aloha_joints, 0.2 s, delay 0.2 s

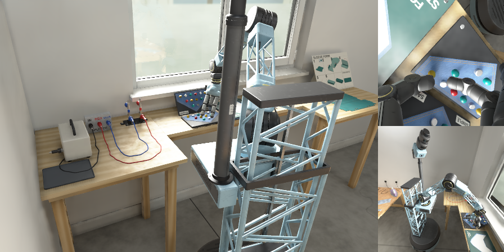R joints 27 42 24 97 -17 47 -137, 740 -106 42, -3 6 -100, -77 63 7, 20, tips 0 -23 158, 30 112 166, 0 20 161, -30 113 166. Torso joints 478. Base. Camera -785 579 773, 84 -29 -46, -31 -95 3
[0.475, 0.738, 0.417, 1.690, -0.301, 0.825, -2.391, 0.13, 0.000, -0.023, 0.158, 0.030, 0.112, 0.166, 0.000, 0.020, 0.161, -0.030, 0.113, 0.166, 0.478, 0.000, 0.000, 0.000]

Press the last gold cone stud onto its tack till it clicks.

[0.452, 0.750, 0.399, 1.694, -0.321, 0.817, -2.366, 0.14, 0.000, -0.024, 0.158, 0.030, 0.124, 0.157, 0.000, 0.021, 0.161, -0.030, 0.124, 0.157, 0.478, 0.000, 0.000, 0.000]
